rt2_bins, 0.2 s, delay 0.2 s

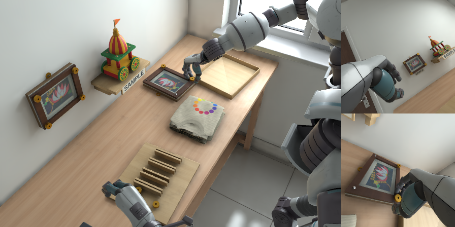R 728 -356 54, -1 -2 -100, 93 -36 -1, 35, tips 21 30 153, 34 86 154, 9 85 155. L 533 472 247, 75 -16 -64, -63 13 -77, 24, tips 21 -35 153, 30 -80 155, 6 -80 155. Base. Camera 115 820 1112, 38 -60 -71, -85 -53 -1

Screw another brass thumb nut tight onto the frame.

0 128 128 128 128 129 175 179 128 128 128 128 128 128 128 128 128 128 128 128 128 128 128 203 128 128 128 128 128 128 128 128 128 128 128 128
